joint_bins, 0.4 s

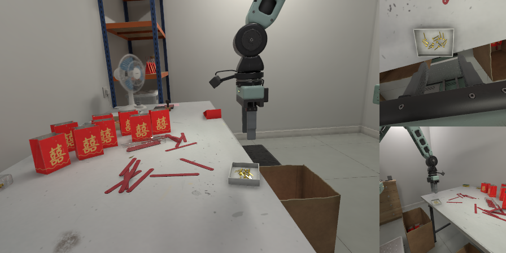R joints 14 32 4 122 -4 27 -3, 633 -197 818, 0 0 -100, -5 -100 0, 54. Torso joints 602. Camera 786 393 992, 0 -97 -25, -100 1 -6

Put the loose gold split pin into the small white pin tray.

128 128 128 128 128 128 128 138 128
